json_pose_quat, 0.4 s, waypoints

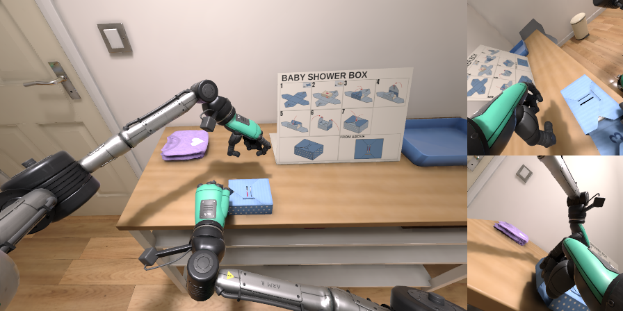R 445 175 55, 65 17 -74, 72 18 68, 0, tips 21 44 80, 17 52 126, 6 43 74, -10 40 66, -22 39 60. L 573 96 99, 0 -1 -100, -23 97 -1, 29, tips 16 -17 107, 16 -77 108, 6 -44 74, -10 -40 66, -21 -39 60. Base. Camera 168 22 470, 72 21 -66, 24 -97 -4
{"right": {"position": [0.445, 0.175, 0.055], "rotation": [0.221, 0.574, 0.734, 0.288], "gripper": 0.000, "thumb": [0.021, 0.044, 0.080], "index": [0.017, 0.052, 0.126], "middle": [0.006, 0.043, 0.074], "ring": [-0.010, 0.040, 0.066], "little": [-0.022, 0.039, 0.060]}, "left": {"position": [0.573, 0.096, 0.099], "rotation": [0.002, 0.118, -0.993, 0.004], "gripper": 0.029, "thumb": [0.016, -0.017, 0.107], "index": [0.016, -0.077, 0.108], "middle": [0.006, -0.044, 0.074], "ring": [-0.010, -0.040, 0.066], "little": [-0.021, -0.039, 0.060]}, "base": [0.000, 0.000, 0.000]}

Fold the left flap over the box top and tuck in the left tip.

{"right": {"position": [0.455, 0.135, 0.069], "rotation": [0.222, 0.575, 0.734, 0.287], "index": [0.017, 0.049, 0.125], "ring": [-0.010, 0.040, 0.067]}, "left": {"position": [0.573, 0.095, 0.099], "gripper": 0.028, "index": [0.015, -0.077, 0.108], "little": [-0.020, -0.039, 0.060]}}
